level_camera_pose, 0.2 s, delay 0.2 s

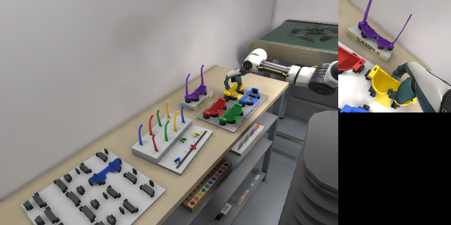R 288 654 1131, 0 100 -1, -74 0 67, 29, tips 15 25 124, 24 68 125, 6 69 125, -10 42 56, -22 42 51. Base. Camera 697, -5 56 82, 100 9 0
R572664533500600499426500567029t500500500i500500500m500500500r500500500l500500500 B500500500

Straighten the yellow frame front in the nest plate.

R572666533499600499427499568014t501514496i499492498m500495498l501499501
